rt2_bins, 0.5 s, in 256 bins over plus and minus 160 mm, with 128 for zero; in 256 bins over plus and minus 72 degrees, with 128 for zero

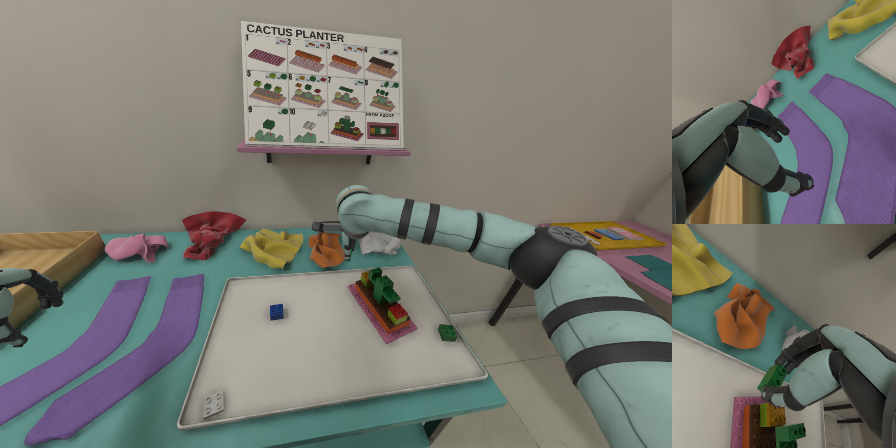R 656 -193 137, 1 0 -100, 92 -40 0, 26, tips 13 19 104, 17 58 105, 3 59 105. L 522 336 186, 0 0 -100, -100 -8 0, 53, tips 13 -6 104, 18 -72 106, 3 -72 105. Base. Head -15 18. Camera 210 -23 502, 83 -24 -51, -25 -97 6

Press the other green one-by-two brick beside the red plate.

0 92 104 127 128 128 205 219 128 128 128 128 128 128 128 128 128 128 128 128 128 128 128 87 128 128 128 128 128 128 128 128 128 128 128 128 128 128
